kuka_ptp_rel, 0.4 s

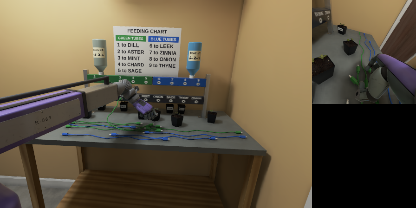R joints 0 93 175 -39 -79 103, 779 -112 53, 33 -1 -94, -5 -100 0, 18, tips 17 22 105, 17 74 106, 6 36 87, -8 32 78, -18 32 70. Torso joints 570. Base. Camera -4 -509 402, 87 40 -28, 42 -91 3

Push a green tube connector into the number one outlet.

PTP_REL {A1 -1.30, A2 -1.23, A3 45.7, A4 -1.47, A5 -11.06, A6 13.05}
GRIP(23.0)
